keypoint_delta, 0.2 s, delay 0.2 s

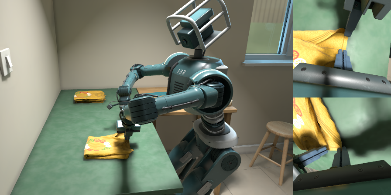R -90 592 1170, 8 92 -39, -17 40 90, 3. L -81 592 1100, -9 86 50, 98 0 19, 2. Base. Camera 616, 1 33 95, 100 -3 0

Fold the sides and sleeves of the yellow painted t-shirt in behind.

R500500500501498496499502504 L499498499506499501498499499 B500500500
